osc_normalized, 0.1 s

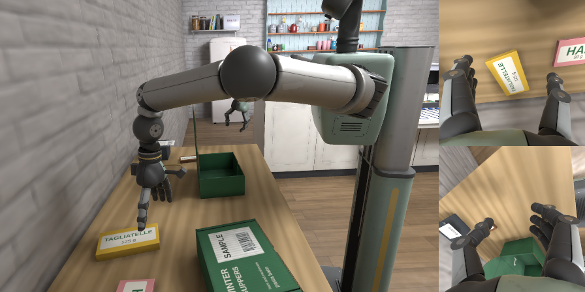R 461 -404 154, 24 0 -97, -95 18 -24, 65, tips 0 -42 145, 23 41 146, 0 41 146, -23 41 147. L 596 362 123, 5 4 -100, -1 100 4, 126, tips 0 75 145, 23 -74 147, 0 -74 147, -23 -74 147. Base. Camera 287 978 541, 18 -93 -34, -98 -18 -3

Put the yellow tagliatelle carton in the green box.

[0.000, 0.000, 0.000, 0.000, 0.000, 0.000, -0.04, 0.000, 0.000, 0.000, 0.000, 0.000, 0.000, 0.000, 0.000, 0.000, 0.000, 0.000, 0.000, 0.076, -0.023, -0.015, -0.026, 0.021, 0.213, -1.00, 0.000, 0.000, 0.000, 0.000, 0.000, 0.000, 0.000, 0.000, 0.000, 0.000, 0.000, 0.000, 0.000, 0.000, 0.000]
